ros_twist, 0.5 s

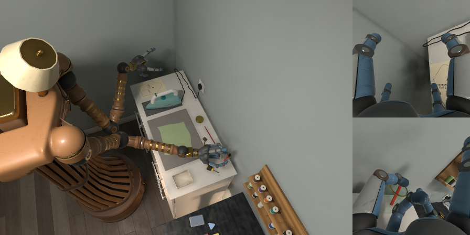R 874 -373 108, 88 -48 4, -47 -87 -15, 36, tips 0 -21 164, 146 0 157, 0 34 179, 26 0 113. L 639 482 230, 75 43 -50, 50 -87 0, 195, tips 0 110 179, 110 0 179, 0 -110 179, -110 0 179. Camera 369 -846 1586, 18 50 -85, 94 -35 -1

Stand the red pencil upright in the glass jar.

right_twist: {linear: {x: -0.053, y: 0.049, z: 0.049}, angular: {x: 0.10, y: 0.29, z: -0.01}}
right_gripper: {position: 0.036}
right_thumb: {thumb_x: 0.000, thumb_y: 0.000, thumb_z: 0.000}
right_index: {index_x: 0.000, index_y: 0.000, index_z: 0.000}
right_middle: {middle_x: 0.000, middle_y: 0.000, middle_z: 0.000}
right_ring: {ring_x: 0.000, ring_y: 0.000, ring_z: 0.000}
left_twist: {linear: {x: 0.000, y: 0.000, z: 0.000}, angular: {x: 0.00, y: 0.00, z: 0.00}}
left_gripper: {position: 0.195}
left_thumb: {thumb_x: 0.000, thumb_y: 0.000, thumb_z: 0.000}
left_index: {index_x: 0.000, index_y: 0.000, index_z: 0.000}
left_middle: {middle_x: 0.000, middle_y: 0.000, middle_z: 0.000}
left_ring: {ring_x: 0.000, ring_y: 0.000, ring_z: 0.000}
